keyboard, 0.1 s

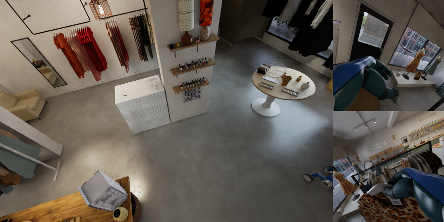R 2219 1132 -188, 88 42 -19, -21 0 -98, 7, tips 15 52 122, 20 73 125, 4 75 125. L 2824 1255 -48, 25 42 -87, -96 0 -28, 37, tips 15 -21 124, 22 -73 126, 4 -73 125. Base. Camera 2783, -10 75 65, 99 13 0

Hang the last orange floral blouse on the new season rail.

R> a11 f11 s9 e4 x7
